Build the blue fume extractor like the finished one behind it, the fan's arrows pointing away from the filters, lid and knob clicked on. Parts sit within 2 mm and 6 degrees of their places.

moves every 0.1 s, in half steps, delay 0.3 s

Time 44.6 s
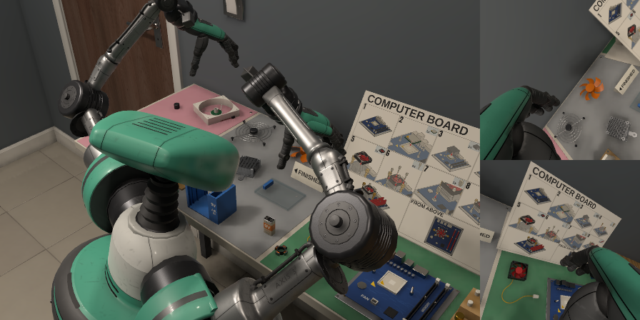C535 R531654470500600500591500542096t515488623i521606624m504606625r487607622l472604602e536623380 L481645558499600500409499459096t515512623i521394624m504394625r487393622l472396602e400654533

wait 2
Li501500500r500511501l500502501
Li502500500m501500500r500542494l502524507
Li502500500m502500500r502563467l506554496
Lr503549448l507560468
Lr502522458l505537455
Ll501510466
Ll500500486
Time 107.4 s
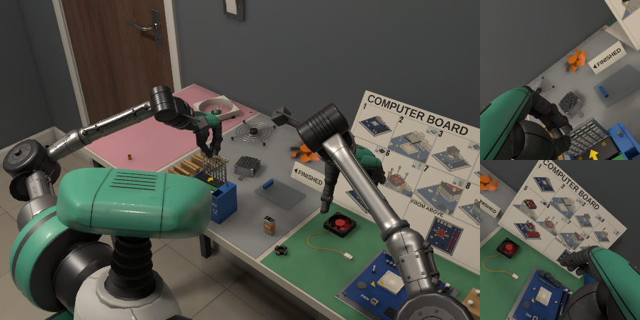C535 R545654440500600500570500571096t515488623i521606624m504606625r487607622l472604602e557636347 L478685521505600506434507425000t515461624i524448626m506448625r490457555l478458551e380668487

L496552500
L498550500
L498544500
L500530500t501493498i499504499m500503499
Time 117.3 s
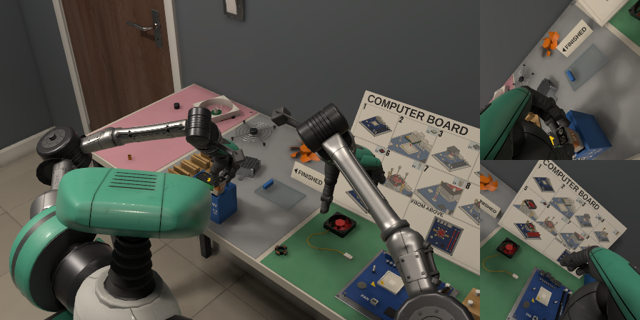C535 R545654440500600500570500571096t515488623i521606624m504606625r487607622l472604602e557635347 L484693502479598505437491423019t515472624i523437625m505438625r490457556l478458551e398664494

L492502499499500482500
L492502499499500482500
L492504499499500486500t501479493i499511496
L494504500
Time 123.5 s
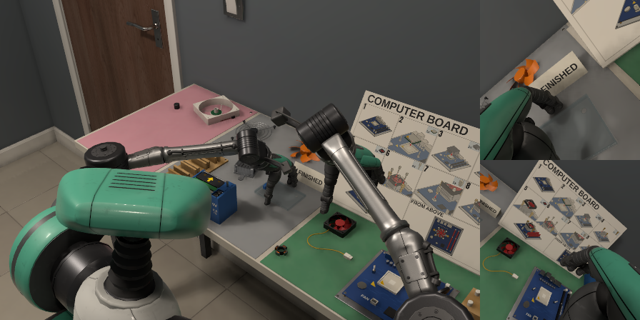C535 R545654440500600500570500571096t515488623i521606624m504606625r487607622l472604602e557636347 L522722524500600501432501427086t515504625i524403626m506402625r490460566l478461559e420676495

Lt500496500i500504500m500505500
Lt500501500i500504500m500501500
Lt500499500i500499500
L498500500t500488501i500503501m500505500r500500499l501500499
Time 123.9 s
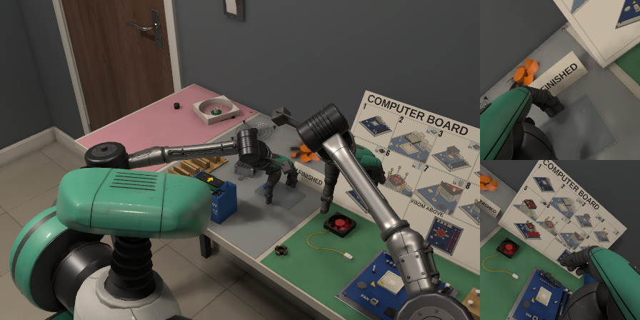C535 R545654440500600500570500571096t515488623i521606624m504606625r487607622l472604602e557636347 L522722524500600501432500427076t515499624i524408626m506408625r490460566l478461559e420676495

Lt501477499i499508500m500510499r500500497l501500497
Lt501471498i499513500m500514498
L500500500t501473498i499513500r500500497l501500497
Lt501473498i499514500m500515498r500500497
Lr500500497l501499498
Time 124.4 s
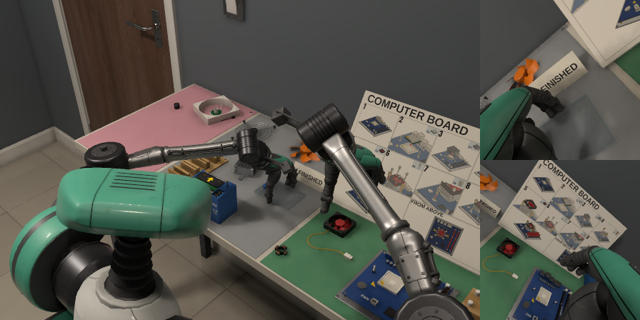C535 R545654440500600500570500571096t515488623i521606624m504606625r487607622l472604602e557636347 L522722524500600501432500427072t515497625i524409626m506409625r490460564l479461557e420676495

Lr500500497l500500498
hold
L500494500t501472498r500499497l500500498
L500474500
L500446500
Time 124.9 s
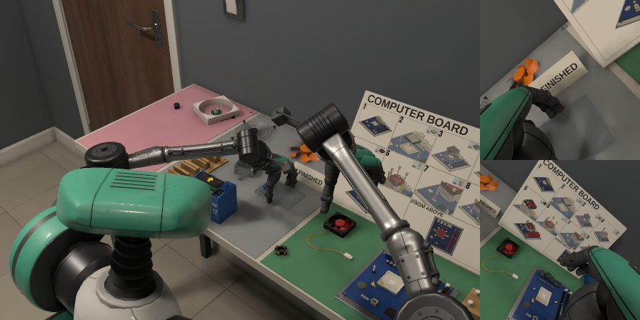C535 R545654440500600500570500571096t515488623i521606624m504606625r487607622l472604602e557636347 L522722524500600500432500427072t515497625i524410626m506410625r490460560l479461554e420676495

L500416498500498500500r499499499l500499499
L494396496
L471388490e484456501
L441400482500498500500r500499499l500499499
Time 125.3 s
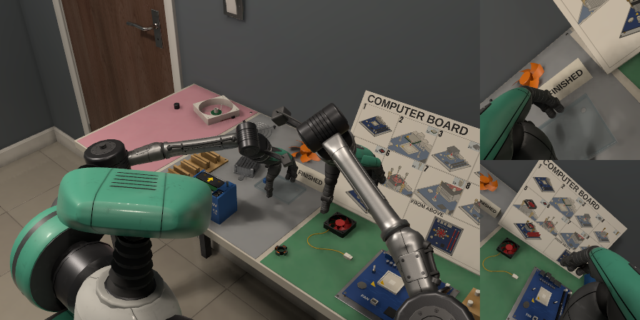C535 R545654440500600500570500571096t515488623i521606624m504606625r487607622l472604602e557636347 L522715524500600501432500427072t515497625i524410626m507410625r490459557l479460552e420674495

L404434473500496500500
L378470465498496500500
L366488462498496500500
L369492460498496502500
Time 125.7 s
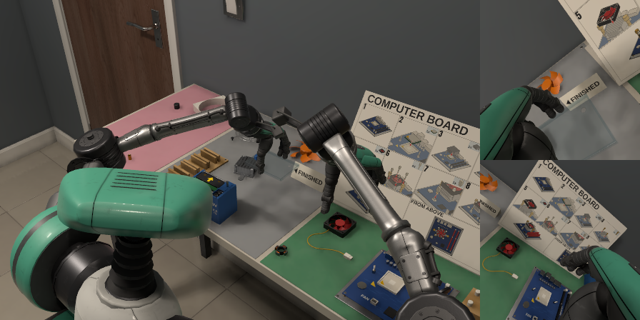C535 R545654440500600500570500571096t515488623i521606624m504606625r487607622l472604602e557636347 L514694522500600501433501426072t515497625i524410626m507410625r490458556l478459551e416667496

L382496463498496502500
L404502469498496502500
L439518479
L471530490
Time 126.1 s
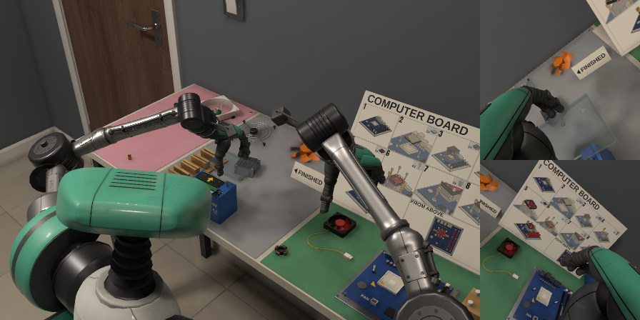C535 R545654440500600500570500571096t515488623i521606624m504606625r487607622l472604602e557636347 L488691515501600501435501424072t515497625i524410626m507410625r490458556l478459551e392667492

L490526497
hold
hold
hold
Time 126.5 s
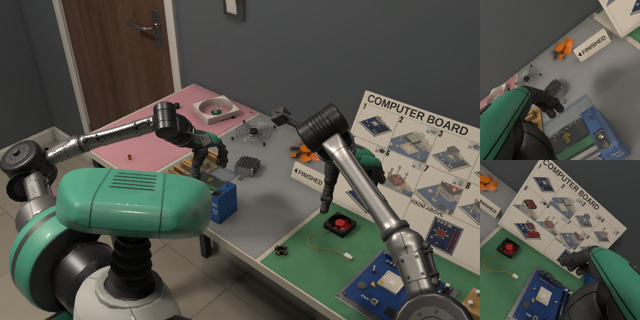C535 R545654440500600500570500571096t515488623i521606624m504606625r487607622l472604602e557636347 L477694511500600500436500423072t515497625i524410626m507410625r490458556l478459551e378668487

hold
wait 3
L500500500
L500504500502500500500
L500508498
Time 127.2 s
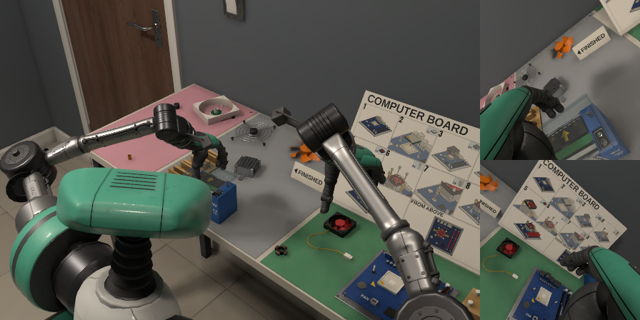C535 R545654440500600500570500571096t515488623i521606624m504606625r487607622l472604602e557636347 L477695511500600500436500423072t515497625i524410626m507410625r490458556l478459551e378669486

L500510498502500502500
L500508500
L500508500
L500510500
L498510500
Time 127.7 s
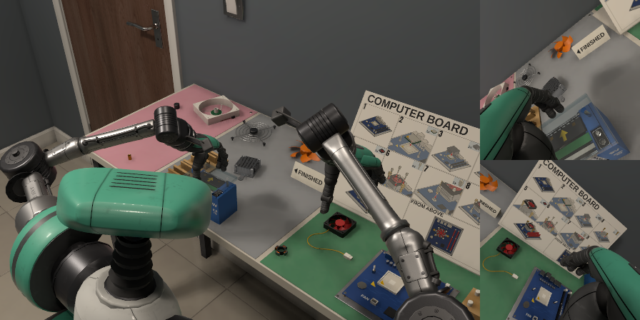C535 R545654440500600500570500571096t515488623i521606624m504606625r487607622l472604602e557636347 L477696511500600501436500423072t515497625i524410626m507410625r490458556l478459551e378669486

L498510500
L500510498t501474498i500513500m499513499r500499500
L500510498t500487500i500506500m499506500
L500510500t500501500i499500500m501500500r500501500
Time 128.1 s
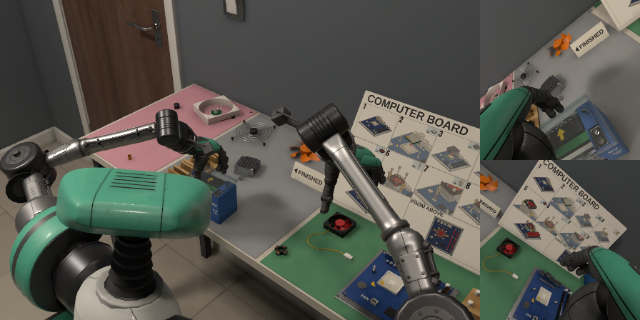C535 R545654440500600500570500571096t515488623i521606624m504606625r487607622l472604602e557636347 L477699511499600501436500423072t515497625i524410626m507410625r490458556l478459551e378669486

Li500499500m501499500r500501500
Lt500501500i500498500m500499500
Lt500501500i500498500m500498500
L500500498t500503500i500497500m500497500
